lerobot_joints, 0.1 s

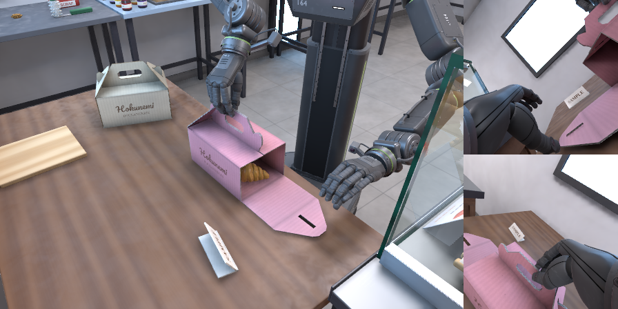R joints 97 11 -108 73 63 -55 86, 653 28 160, 5 19 -98, 99 -11 2, 0, tips 13 34 104, 17 46 106, 3 45 104, -11 41 103, -23 43 92. L joints 35 41 -44 68 33 10 20, 695 285 64, 74 -23 -64, -61 19 -77, 67, tips 13 1 104, 17 -79 105, 3 -79 105, -10 -79 103, -23 -80 90. Torso joints 708. Base. Camera 1209 402 539, -66 -45 -60, -56 83 -1
{"right_j1.pos": 96.7, "right_j2.pos": 10.8, "right_j3.pos": -108.2, "right_j4.pos": 73.0, "right_j5.pos": 63.5, "right_j6.pos": -55.0, "right_j7.pos": 86.1, "right_grip.pos": 0, "right_thumb_x.pos": 12.8, "right_thumb_y.pos": 33.6, "right_thumb_z.pos": 104.3, "right_index_x.pos": 17.4, "right_index_y.pos": 46.5, "right_index_z.pos": 105.7, "right_middle_x.pos": 3.2, "right_middle_y.pos": 44.7, "right_middle_z.pos": 104.1, "right_ring_x.pos": -10.9, "right_ring_y.pos": 41.4, "right_ring_z.pos": 102.8, "right_little_x.pos": -23.4, "right_little_y.pos": 42.6, "right_little_z.pos": 91.6, "left_j1.pos": 35.1, "left_j2.pos": 41.2, "left_j3.pos": -44.0, "left_j4.pos": 67.5, "left_j5.pos": 33.2, "left_j6.pos": 9.5, "left_j7.pos": 19.8, "left_grip.pos": 83, "left_thumb_x.pos": 12.6, "left_thumb_y.pos": 0.6, "left_thumb_z.pos": 104.3, "left_index_x.pos": 17.3, "left_index_y.pos": -78.7, "left_index_z.pos": 105.1, "left_middle_x.pos": 3.2, "left_middle_y.pos": -78.8, "left_middle_z.pos": 104.9, "left_ring_x.pos": -10.3, "left_ring_y.pos": -78.9, "left_ring_z.pos": 102.6, "left_little_x.pos": -22.9, "left_little_y.pos": -80.0, "left_little_z.pos": 89.8, "t1.pos": 708.4, "forward.pos": 0.0, "left.pos": 0.0, "turn_left.pos": 0.0}

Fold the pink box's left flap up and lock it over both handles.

{"right_j1.pos": 97.3, "right_j2.pos": 17.3, "right_j3.pos": -108.3, "right_j4.pos": 81.0, "right_j5.pos": 59.0, "right_j6.pos": -50.8, "right_j7.pos": 92.7, "right_grip.pos": 0, "right_thumb_x.pos": 15.8, "right_thumb_y.pos": 55.6, "right_thumb_z.pos": 94.3, "right_index_x.pos": 16.8, "right_index_y.pos": 31.7, "right_index_z.pos": 99.7, "right_middle_x.pos": 3.3, "right_middle_y.pos": 38.8, "right_middle_z.pos": 101.4, "right_ring_x.pos": -9.8, "right_ring_y.pos": 37.2, "right_ring_z.pos": 100.6, "right_little_x.pos": -23.4, "right_little_y.pos": 42.3, "right_little_z.pos": 91.6, "left_j1.pos": 35.1, "left_j2.pos": 41.1, "left_j3.pos": -44.1, "left_j4.pos": 67.3, "left_j5.pos": 33.2, "left_j6.pos": 9.7, "left_j7.pos": 19.8, "left_grip.pos": 82, "left_thumb_x.pos": 12.6, "left_thumb_y.pos": 1.1, "left_thumb_z.pos": 104.2, "left_index_x.pos": 17.3, "left_index_y.pos": -78.7, "left_index_z.pos": 104.7, "left_middle_x.pos": 3.3, "left_middle_y.pos": -78.2, "left_middle_z.pos": 105.0, "left_ring_x.pos": -10.4, "left_ring_y.pos": -78.6, "left_ring_z.pos": 102.4, "left_little_x.pos": -22.9, "left_little_y.pos": -80.1, "left_little_z.pos": 90.0, "t1.pos": 709.7, "forward.pos": 0.0, "left.pos": 0.0, "turn_left.pos": 0.0}
